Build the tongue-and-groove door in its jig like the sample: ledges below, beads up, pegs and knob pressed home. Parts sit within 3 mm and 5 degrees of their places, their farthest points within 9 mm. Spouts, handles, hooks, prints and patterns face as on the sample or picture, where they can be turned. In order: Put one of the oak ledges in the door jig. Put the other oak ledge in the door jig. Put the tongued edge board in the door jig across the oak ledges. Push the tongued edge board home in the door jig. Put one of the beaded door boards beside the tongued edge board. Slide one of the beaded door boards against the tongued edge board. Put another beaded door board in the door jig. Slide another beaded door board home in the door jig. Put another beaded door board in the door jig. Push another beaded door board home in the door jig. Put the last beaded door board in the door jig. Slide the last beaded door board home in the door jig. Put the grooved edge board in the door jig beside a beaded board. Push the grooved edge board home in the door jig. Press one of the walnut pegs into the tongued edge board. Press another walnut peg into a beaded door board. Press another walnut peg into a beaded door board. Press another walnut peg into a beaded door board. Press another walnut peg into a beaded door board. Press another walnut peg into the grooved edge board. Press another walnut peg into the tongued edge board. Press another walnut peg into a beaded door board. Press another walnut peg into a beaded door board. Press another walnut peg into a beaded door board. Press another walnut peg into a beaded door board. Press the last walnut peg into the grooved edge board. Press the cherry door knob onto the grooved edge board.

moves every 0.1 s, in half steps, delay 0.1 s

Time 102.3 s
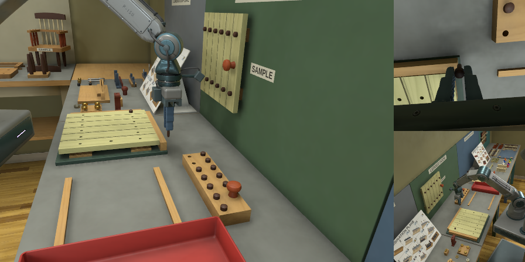C522 R479577451500600499531499405013e406466450

R439500584e454488534
R439498584e453490532
R438498582e453492530
R439498584e454494530
R439500584e456496529
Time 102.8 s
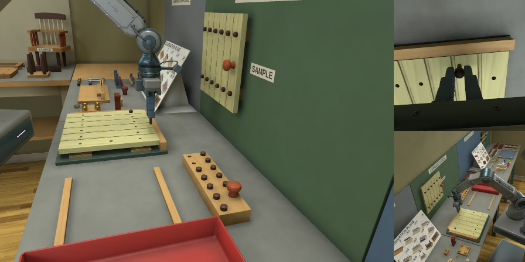C522 R464577471500600499531499405013e396464457

R438498582e456500527
R441498577e458502527
R448498571502500501500e463502523
R462498555
R475500536
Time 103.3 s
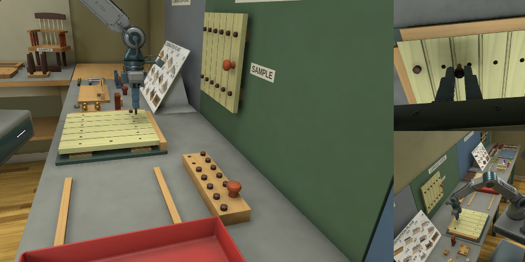C522 R448576492500600500531500405013e384464464

R486500517
hold
hold
R502500499
R502502499
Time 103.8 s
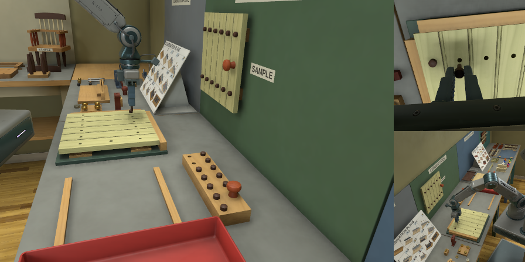C522 R445576497500600500531500405013e382464466

R502512499
R500524500
R501530502
R501528502
R500528500
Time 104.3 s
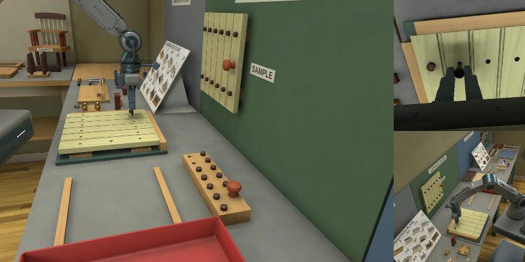C522 R445581497499600500531500405013e384466467

R500530500
R500526500
R500522500
R500522500
R500522500
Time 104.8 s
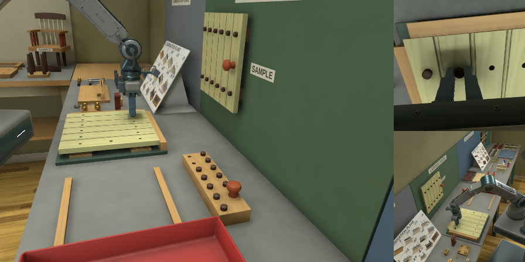C522 R445587497500600500531500405013e386470469

hold
hold
R500508500
R500500500
hold
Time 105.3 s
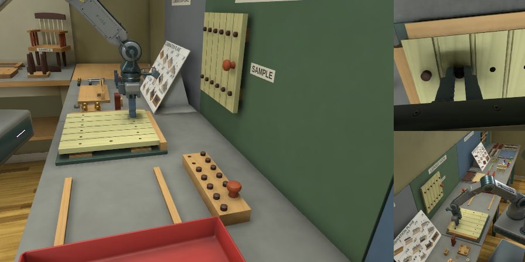C522 R445588497500600500531500405013e386469469

R500498500500500500512
hold
hold
R500500500
R500498500
R501482498
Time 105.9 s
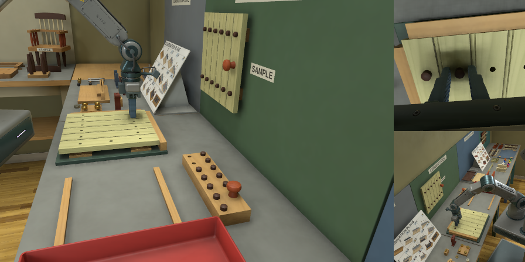C522 R445587497500600500531500405025e386469469

R507466490
R524474462
R545490433
R557500417e536496475
R560500412
